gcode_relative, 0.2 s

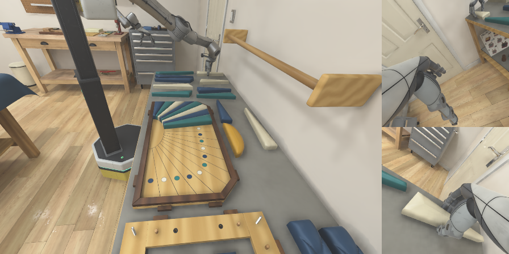R 754 -206 844, 0 0 -100, 56 83 0, 38, tips 14 20 134, 25 75 135, 7 73 136, -12 75 131. L 481 399 974, 0 0 -100, -91 42 0, 104, tips 9 10 133, 25 -112 135, 6 -113 135, -11 -113 131. Base. Camera -171 -1232 1296, 48 63 -61, 82 -58 5

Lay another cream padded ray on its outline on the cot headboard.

T1 G91 G1 X0.3 Y0.0 Z0.5 A0.0 B0.0 C0.0 S20.2
T1 M100 (thumb) 0.8 14.1 -3.4
T1 M100 (index) -1.0 -8.3 -2.2
T1 M100 (middle) -0.4 -1.2 -1.1
T1 M100 (ring) 0.0 -1.6 0.0
